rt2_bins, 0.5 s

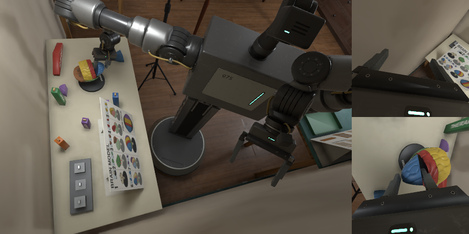R -31 -628 949, 20 -25 -95, 63 -71 32, 54. L 413 59 1430, 71 0 -71, -31 -90 -32, 110. Base. Camera 588 -237 1955, -43 8 -90, -27 94 21

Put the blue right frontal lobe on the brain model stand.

0 129 127 123 128 128 128 137 128 128 128 128 128 128 0 128 128 128
